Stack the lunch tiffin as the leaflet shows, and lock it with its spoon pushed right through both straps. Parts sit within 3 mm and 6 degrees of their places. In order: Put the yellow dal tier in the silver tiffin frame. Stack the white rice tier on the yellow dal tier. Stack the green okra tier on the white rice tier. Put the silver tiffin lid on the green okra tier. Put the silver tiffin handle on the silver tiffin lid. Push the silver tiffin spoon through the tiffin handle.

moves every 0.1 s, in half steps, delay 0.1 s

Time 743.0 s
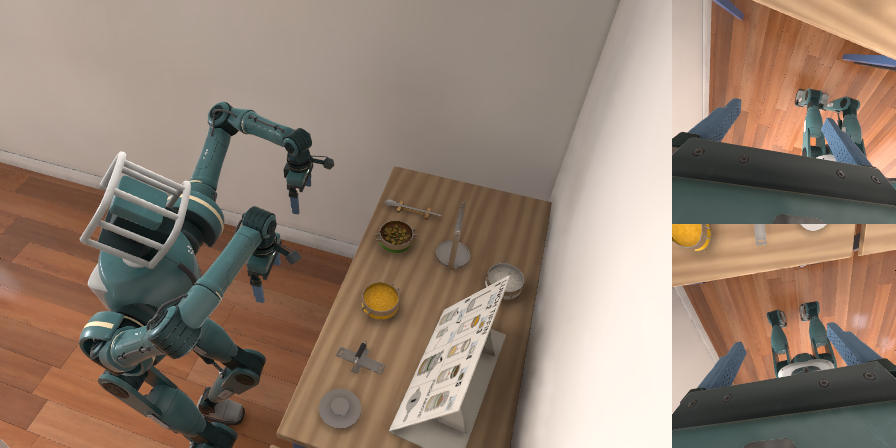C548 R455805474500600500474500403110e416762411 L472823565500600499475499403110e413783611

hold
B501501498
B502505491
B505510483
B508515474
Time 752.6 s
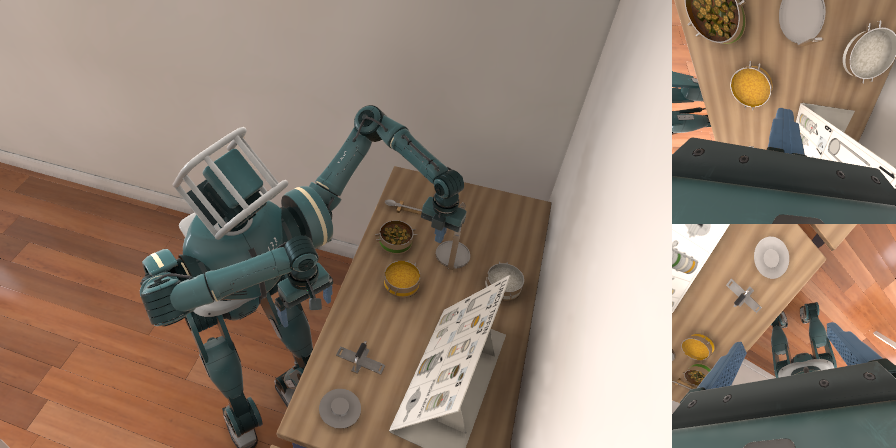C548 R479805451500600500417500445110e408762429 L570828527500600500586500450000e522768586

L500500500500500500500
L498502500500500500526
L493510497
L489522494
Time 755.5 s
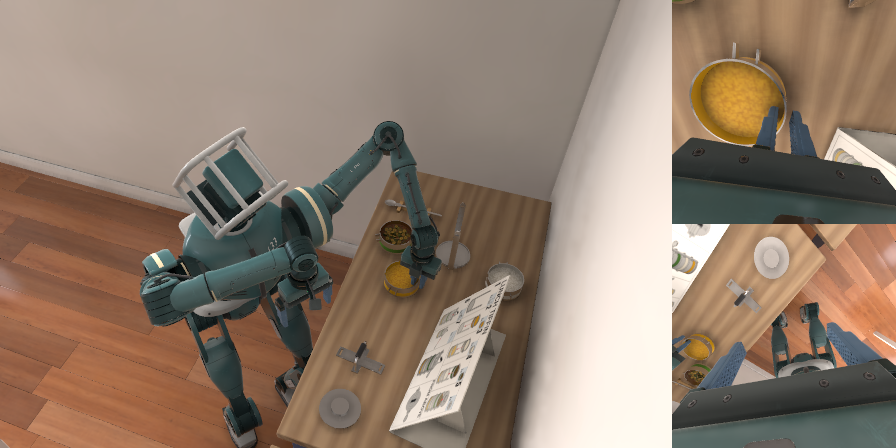C548 R479805451500600500417500445110e408762429 L559875523500600500585500448008e534779583

hold
hold
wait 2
L500492502
L501482508500498500500
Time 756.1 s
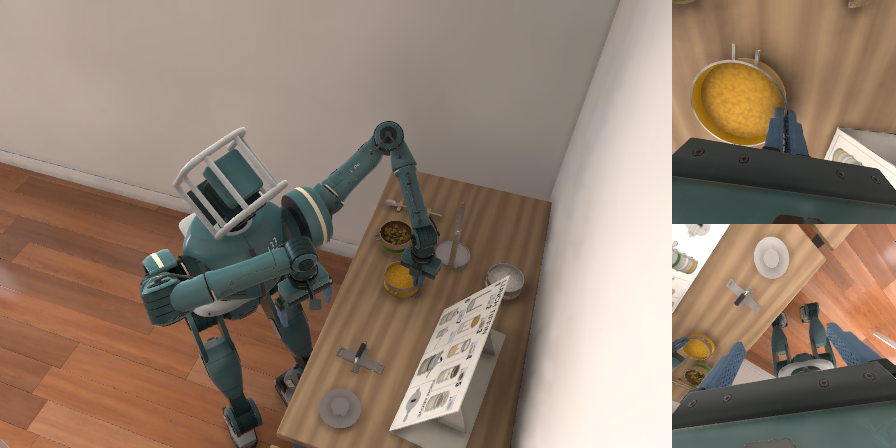C548 R479805451500600500417500445110e408762429 L559875523500600500585500448004e535779583

L499466520
L500448535502496502500
L502432548500494502500
L504422560500492502500
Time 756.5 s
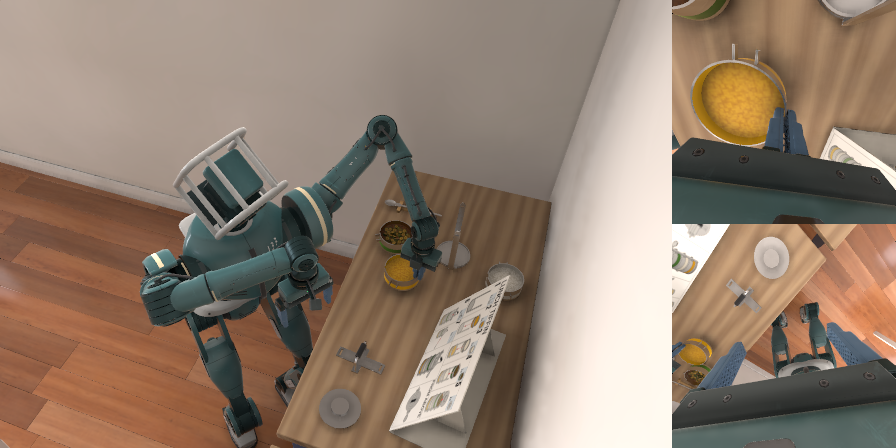C548 R480805451500600500417500445110e408762429 L559868527500600500586500450004e528774586

L509420567500492500500
L513420569502492500500e439502547
L519418566502492502500e458530552
L529420562500492502500e475536543
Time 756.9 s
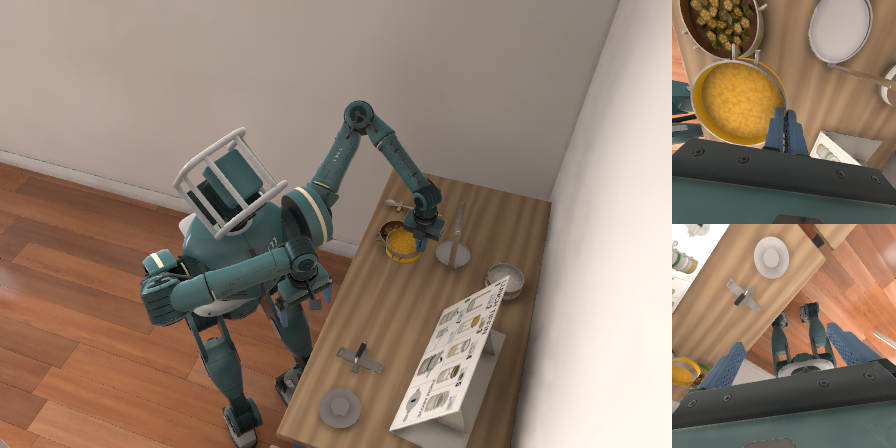C548 R479805451500600500417500445110e408762429 L562848543501600500590499455004e511772598

L542424558502492502500e494530525
L555430550502490500500
L571438537502490500500
L583448527502490500500
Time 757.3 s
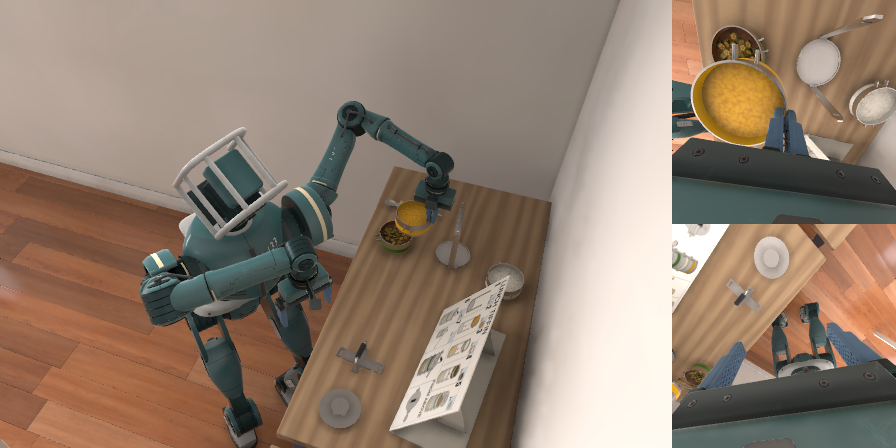C548 R479805451500600500417500445110e408762429 L572831555500600500592499462004e512776600

L595464513502490500500e562496457
L599476500502492500500e570498446
L594488491500492500500e570506444
L581496487500494500500
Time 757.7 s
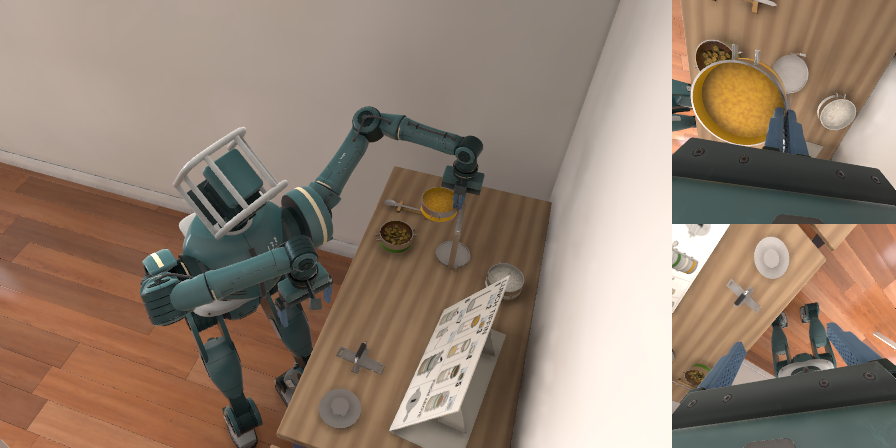C548 R480805451500600500417500445110e408762429 L590824558500600501595500467004e523776592

L557500491502496500500
L535502492502496500500
L517500495500498498500
hold
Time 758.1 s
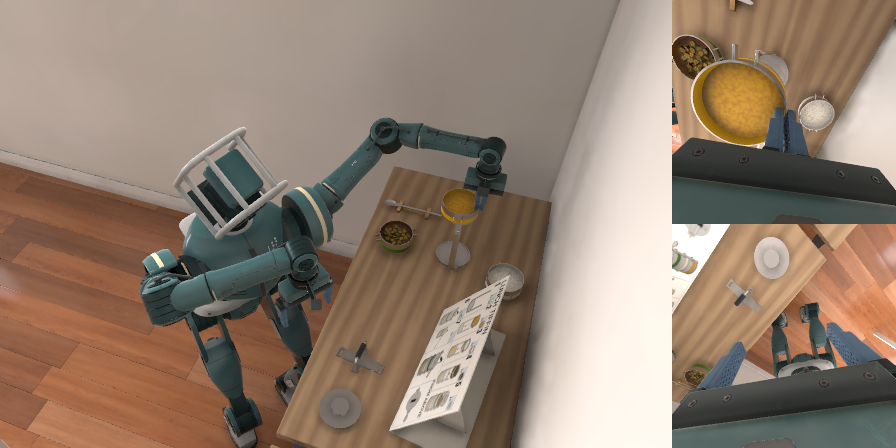C548 R480805451500600500417500445110e408762429 L603825556500600501596500471004e533778583

hold
hold
L500502502500500502500
L503506504501500504500
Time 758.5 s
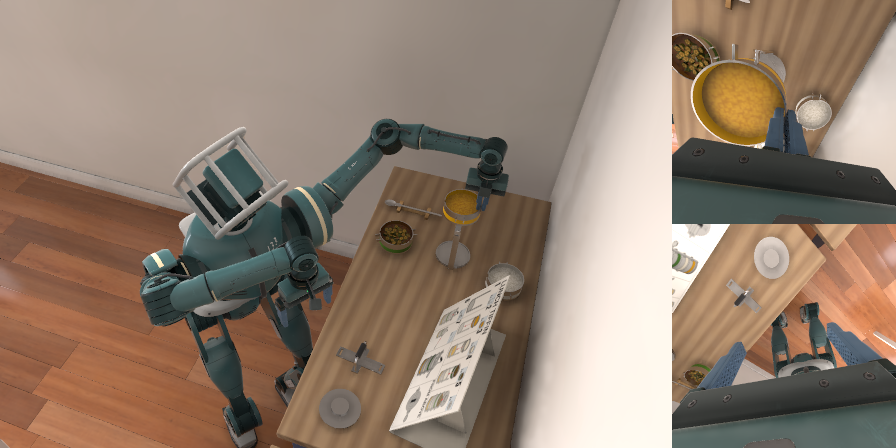C548 R479805451500600500417500445110e408762429 L604825556501600500596499471004e534778583

L503512504
L500520502502498502500
L500536502
L500552500500500502500
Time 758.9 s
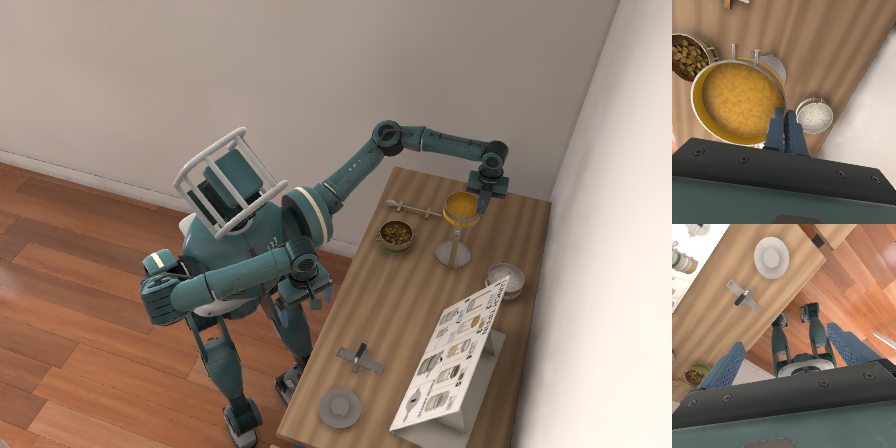C548 R479805451500600500417500445110e408762429 L605830557500600501596501472004e535780584

L500572498
L500588500e504526512
L498594500
L498594498
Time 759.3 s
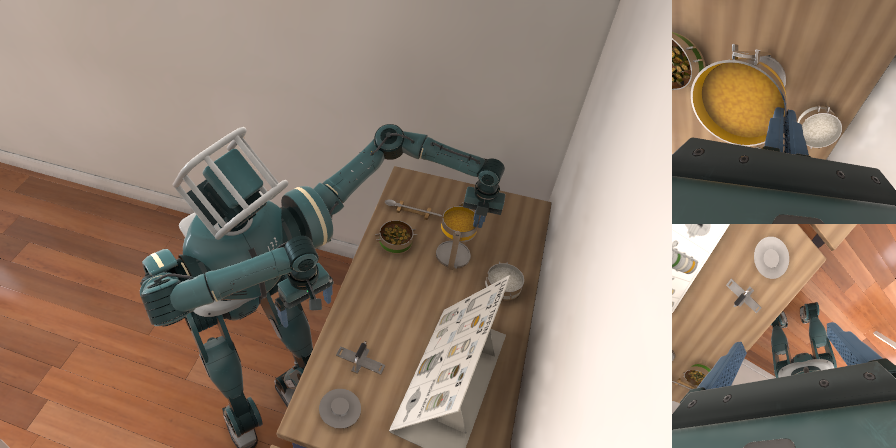C548 R480805451500600500417500445110e408762429 L605849557499600501596501472004e536787586

L500592498
L500588500
L500572500
L498554500
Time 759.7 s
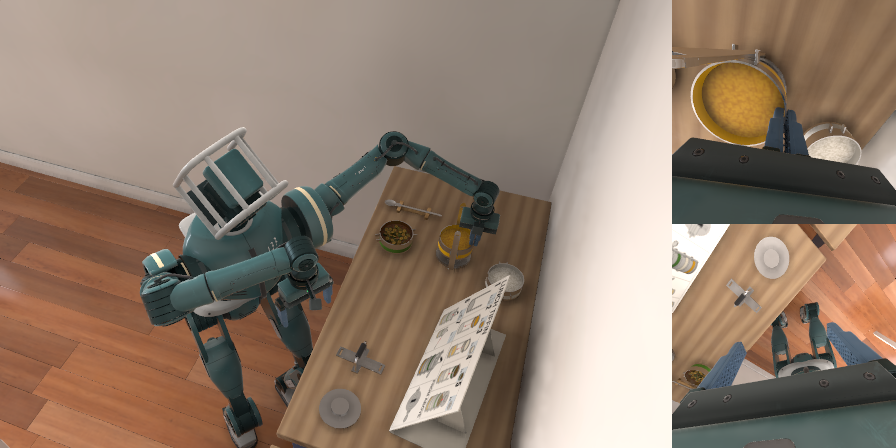C548 R480805451500600500417500445110e408762429 L605869556499600501596501472004e539794587

L498532500
L500516498
hold
L498502500
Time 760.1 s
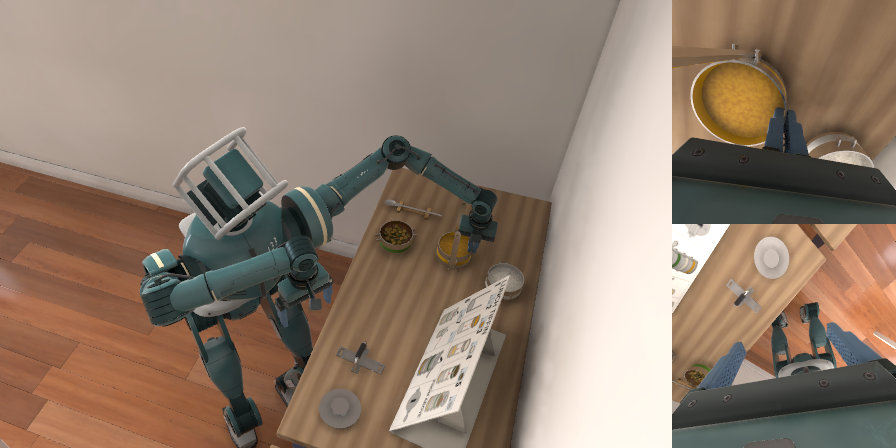C548 R479805451500600500417500445110e408762429 L605874556499600501596501472004e540796587

hold
hold
L500500500
L500502500500500500516
hold
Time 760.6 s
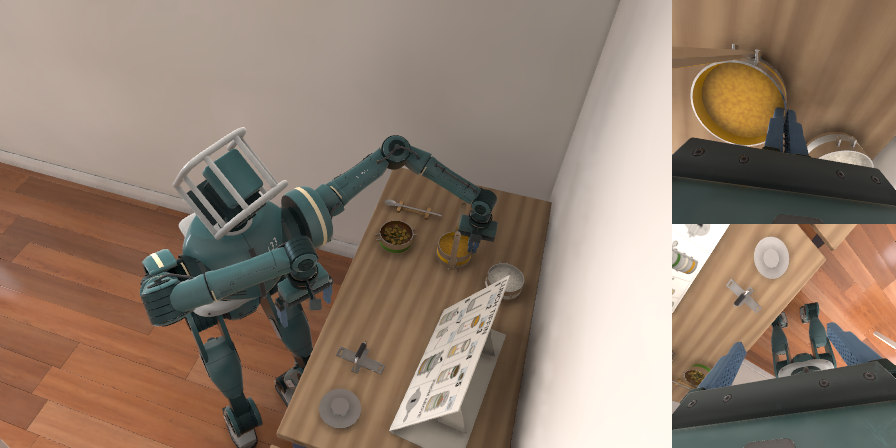C548 R479805451500600500417500445110e408762429 L605874556499600501596501472004e540796587

L500500500
hold
hold
hold
L500492500
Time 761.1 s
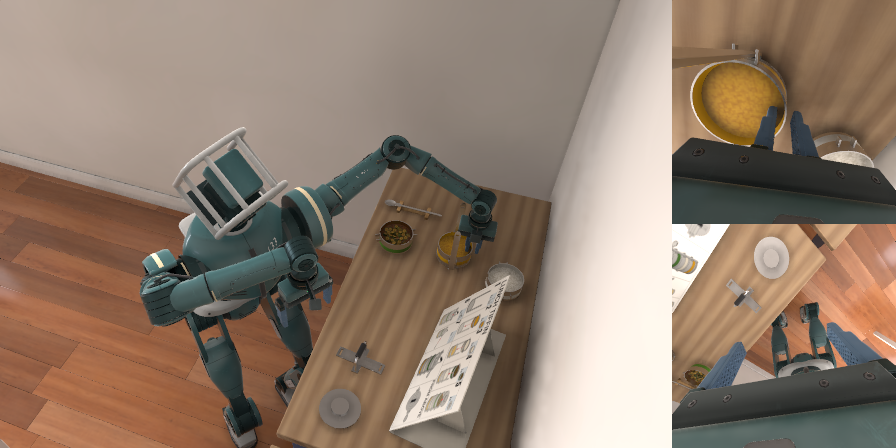C548 R479805451500600500417500445110e408762429 L605874557500600501596501472020e540796587

L500482500
L500466500
L504456497
L518452489500496500500
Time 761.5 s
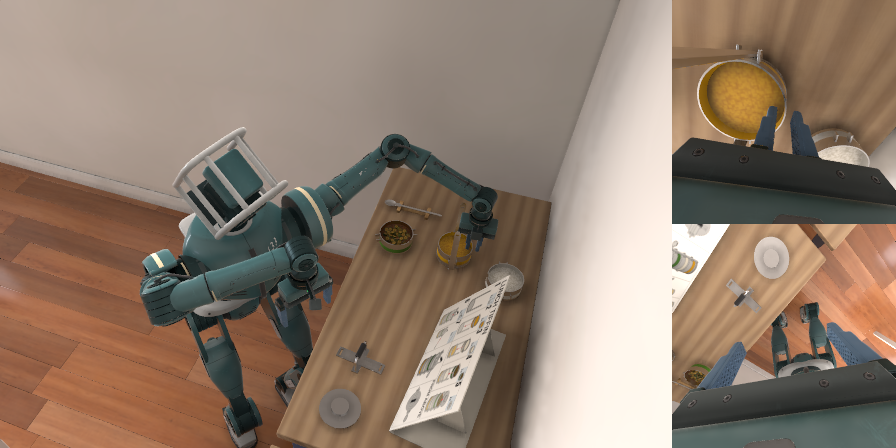C548 R479805451500600500417500445110e408762429 L605868556500600501596501472020e539794587

L533458480500494500506e521516478
L537474478500496500500
L533488476500496500500
L531494479500494500500
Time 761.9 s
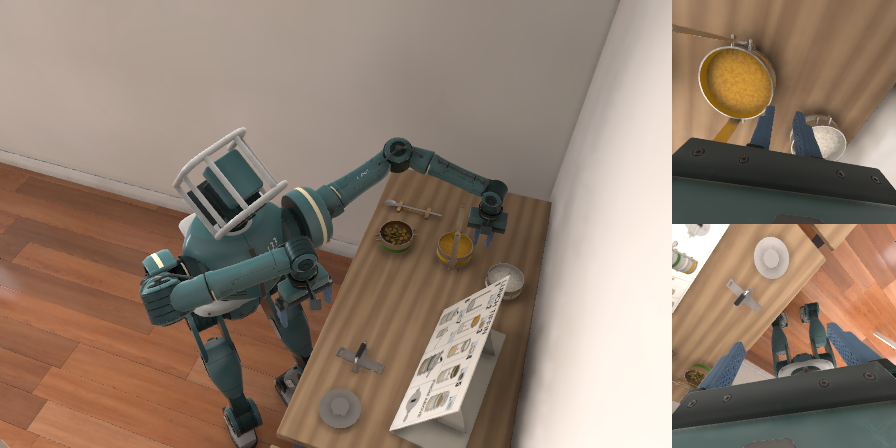C548 R479805451500600500417500445110e408762429 L611861553499600501597501475026e543797583

L531496481500494500500
L530496475500496498500
L528498451500492498500
L520504428500488498500
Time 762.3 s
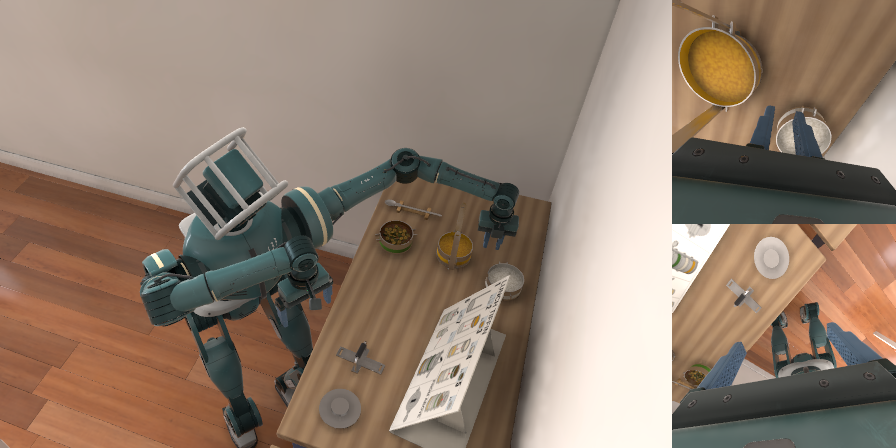C548 R480805451500600500417500445110e408762429 L617860548499600501598501479026e548799575

L493510420500488500500
L468510428498490500500
L464506451498492498500
L473504472500494498500
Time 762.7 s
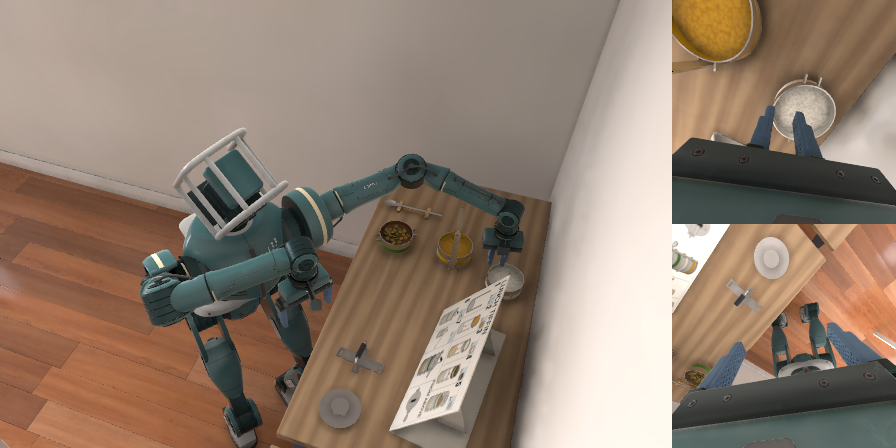C548 R479805451500600500417500445110e408762429 L615862531500600500599500488026e550795567

L486502486
hold
hold
hold
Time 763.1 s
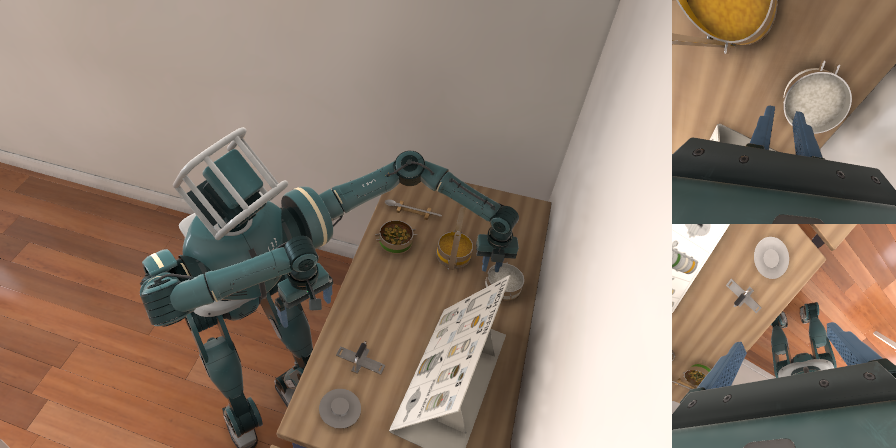C548 R479805451500600500417500445110e408762429 L613862528500600500600500490026e549794567

L500514502
L501530504
L503544506
L503552506
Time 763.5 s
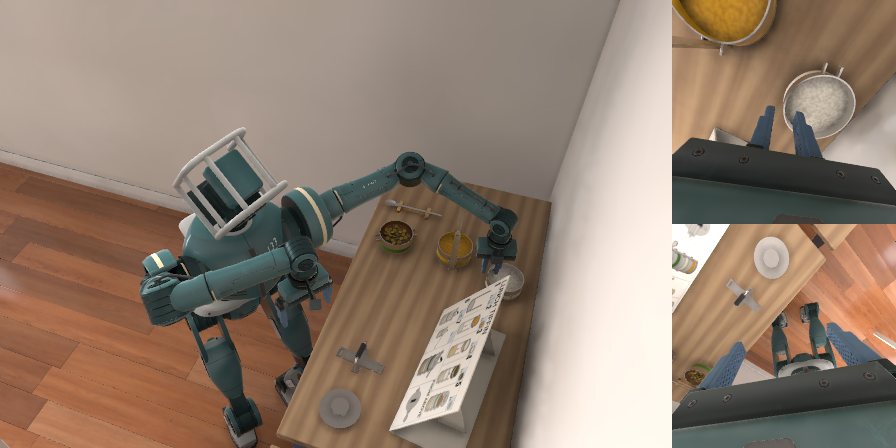C548 R479805451500600500417500445110e408762429 L613867529500600500600500490026e550796568

L501544504
L500530500
L500516500
hold
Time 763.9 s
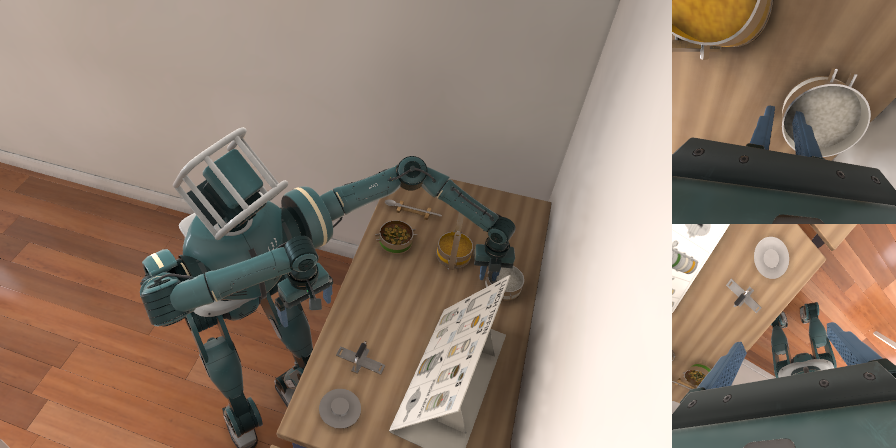C548 R479805451500600500417500445110e408762429 L613875529500600500600500490026e551799567

L500500500
L500498500500500500474
hold
L500500500
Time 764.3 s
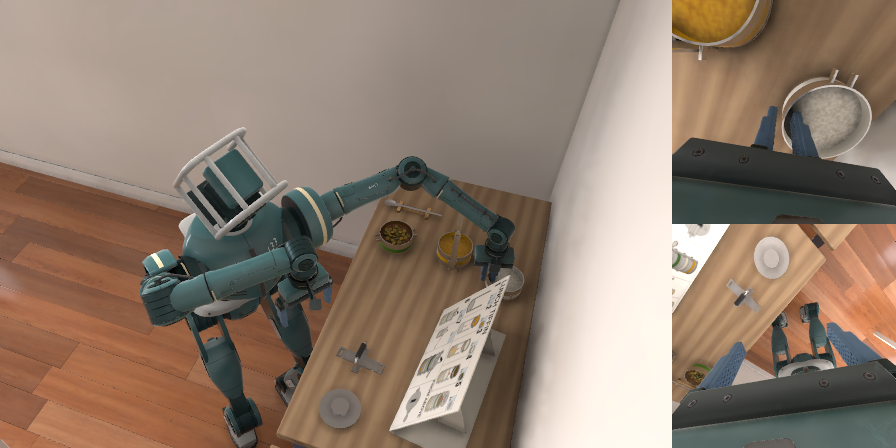C548 R479805451500600500417500445110e408762429 L613875529500600500600500490011e551799567

hold
hold
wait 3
L500492500
L498480502
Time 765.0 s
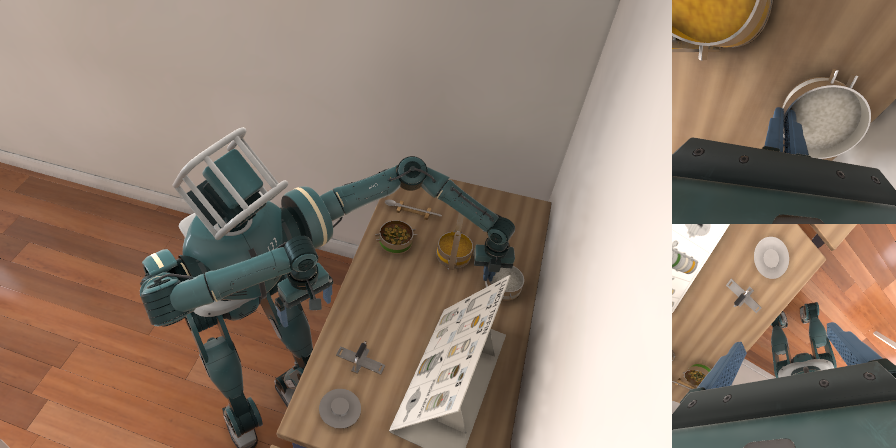C548 R479805451500600500417500445110e408762429 L613875530500600500600500490004e551799567

L495456505e492484513
L491434510500502498500e486478523
L486412514500504498500
L481400521500506500500
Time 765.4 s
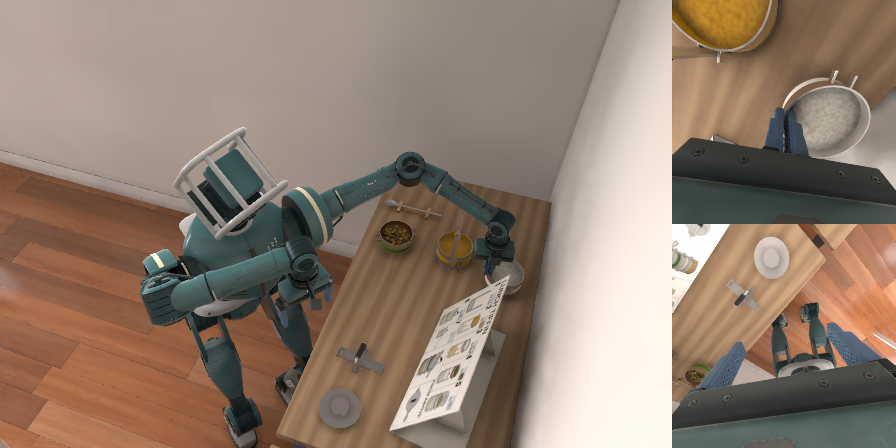C548 R480805451500600500417500445110e408762429 L611864531500600500599500489004e548795572

L476396526500506500500
L471398531500506500500
L465400536502508500500
L462404541502508500500e467474536
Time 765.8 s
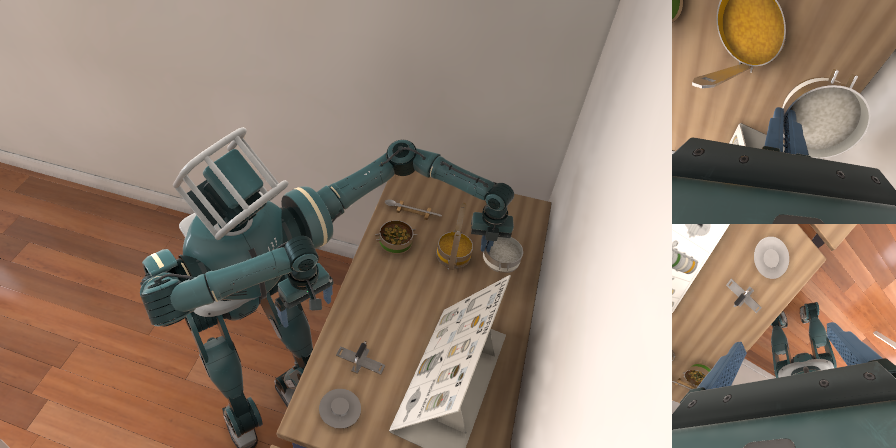C548 R480805451500600500417500445110e408762429 L606842537499600500599501484004e542791580

L453416548500506498500e461476545
L444432556500506498500e452478553
L438452565500506500500e436468555
L433472570500506500500e426468557
